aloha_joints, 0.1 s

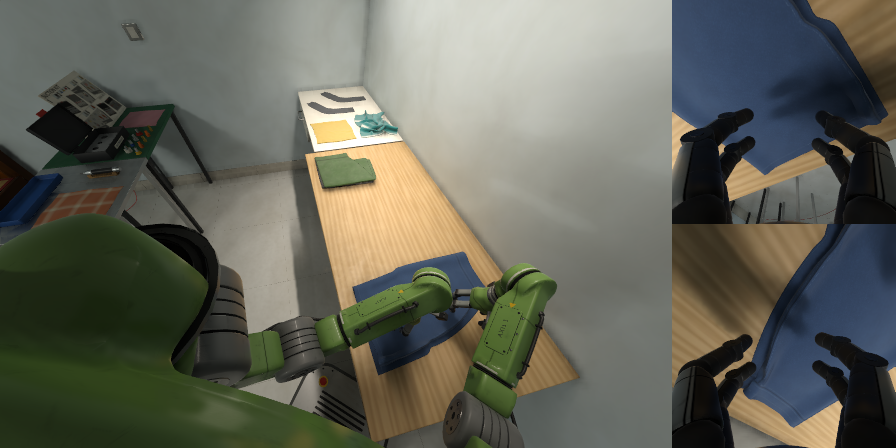R joints 8 -12 48 73 135 133 34, 488 -237 883, 7 6 -100, 0 100 6, 70, tips 18 -43 147, 18 43 147, -18 42 147, -18 -43 147. L joints -43 -22 66 60 40 -129 90, 384 -47 884, 8 7 -99, -100 -4 -8, 69, tips 18 43 147, 18 -42 147, -18 -43 147, -18 42 146. Torso joints 763. Base. Camera 100 33 1604, 56 28 -78, 45 -89 0
[-0.747, -0.388, 1.157, 1.040, 0.700, -2.251, 1.578, 0.55, 0.018, 0.043, 0.147, 0.018, -0.042, 0.147, -0.018, -0.043, 0.147, -0.018, 0.042, 0.146, 0.137, -0.211, 0.830, 1.282, 2.354, 2.325, 0.602, 0.55, 0.018, -0.043, 0.147, 0.018, 0.043, 0.147, -0.018, 0.042, 0.147, -0.018, -0.043, 0.147, 0.763, 0.000, 0.000, 0.000]

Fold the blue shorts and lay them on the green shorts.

[-0.679, -0.286, 1.091, 1.002, 0.710, -2.236, 1.344, 0.55, 0.018, 0.043, 0.147, 0.018, -0.043, 0.147, -0.018, -0.043, 0.147, -0.018, 0.043, 0.147, 0.095, -0.271, 0.871, 1.300, 2.322, 2.352, 0.500, 0.56, 0.018, -0.043, 0.147, 0.018, 0.043, 0.147, -0.018, 0.043, 0.147, -0.018, -0.043, 0.147, 0.763, 0.000, 0.000, 0.000]
